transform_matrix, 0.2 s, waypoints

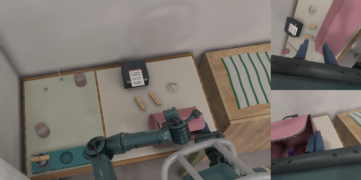R 421 -183 121, 98 2 -19, 2 -100 2, 2. L 420 -31 229, 59 -8 -81, -80 -21 -56, 40. Base. Camera -2 217 1353, 45 -11 -89, -19 -98 2
right matrix: 0.192 0.024 0.981 0.421 0.021 -1.000 0.020 -0.183 0.981 0.017 -0.192 0.121; gripper: 0.002
left matrix: 0.121 -0.802 0.585 0.420 -0.975 -0.206 -0.080 -0.031 0.185 -0.561 -0.807 0.229; gripper: 0.040
base: 0.000 0.000 0.000

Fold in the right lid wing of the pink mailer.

right matrix: 0.214 0.015 0.977 0.422 0.021 -1.000 0.011 -0.184 0.977 0.018 -0.214 0.117; gripper: 0.000
left matrix: 0.034 -0.849 0.528 0.413 -0.998 -0.057 -0.028 -0.083 0.054 -0.526 -0.849 0.229; gripper: 0.044
